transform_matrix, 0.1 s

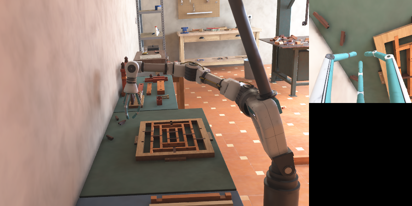R 759 -434 75, 13 8 -99, -64 76 -2, 29, tips 0 -21 200, 18 11 199, -18 11 199. Base. Camera 549 1380 710, 3 -96 -29, -100 -1 -6
matrix: -0.755 -0.644 0.125 0.759 -0.640 0.765 0.076 -0.434 -0.145 -0.023 -0.989 0.075; gripper: 0.029; thumb: 0.000 -0.021 0.200; index: 0.018 0.011 0.199; middle: -0.018 0.011 0.199
base: 0.000 0.000 0.000

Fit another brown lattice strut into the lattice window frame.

matrix: -0.642 -0.749 0.164 0.795 -0.762 0.647 -0.031 -0.480 -0.083 -0.145 -0.986 0.071; thumb: 0.000 -0.022 0.199
